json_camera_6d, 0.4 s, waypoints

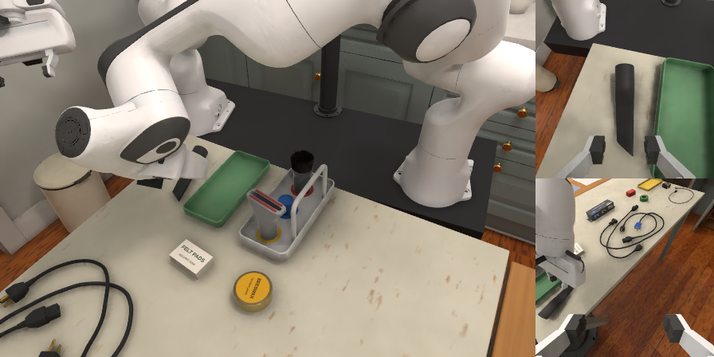R -461 -195 739, 22 97 -13, -97 22 -6, 80. L -197 -27 802, 25 12 96, 95 17 -26, 40. Camera 599, -6 -73 -69
{"right": {"position": [-0.461, -0.195, 0.739], "rotation": [0.030, -0.135, -0.990, -0.974, 0.219, -0.059], "gripper": 0.080}, "left": {"position": [-0.197, -0.027, 0.802], "rotation": [0.196, -0.978, 0.077, 0.950, 0.169, -0.264], "gripper": 0.040}}

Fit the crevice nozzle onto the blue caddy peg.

{"right": {"position": [-0.461, -0.195, 0.739], "rotation": [0.030, -0.136, -0.990, -0.974, 0.219, -0.059], "gripper": 0.080}, "left": {"position": [-0.186, 0.004, 0.861], "rotation": [0.194, -0.978, 0.078, 0.951, 0.167, -0.261], "gripper": 0.040}}
